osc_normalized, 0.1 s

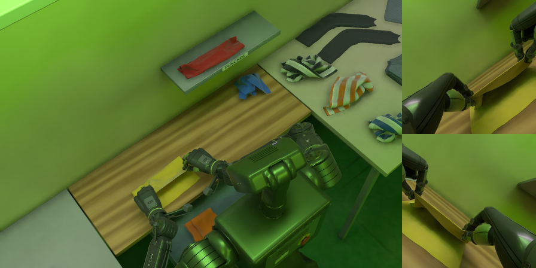R 461 -12 860, 49 19 -85, 84 18 52, 0, tips 16 39 126, 25 50 126, 9 52 128, -10 43 56, -22 42 51. L 455 168 859, 52 -11 -85, -84 10 -53, 0, tips 15 -40 126, 24 -49 125, 7 -52 127, -10 -43 56, -22 -42 51. Base. Camera -325 439 2433, 46 -31 -83, -62 -79 -5

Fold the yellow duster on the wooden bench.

[-0.041, -0.003, -0.039, 0.002, -0.022, 0.001, 1.00, 0.000, 0.000, 0.000, 0.000, 0.000, 0.000, 0.000, 0.000, 0.000, 0.000, 0.000, 0.000, 0.000, 0.000, 0.000, -0.039, -0.003, -0.047, 0.008, -0.015, 0.000, 1.00, 0.000, 0.000, 0.000, 0.000, 0.000, 0.000, 0.000, 0.000, 0.000, 0.000, 0.000, 0.000, 0.000, 0.000, 0.000, 0.000, 0.000, 0.000]
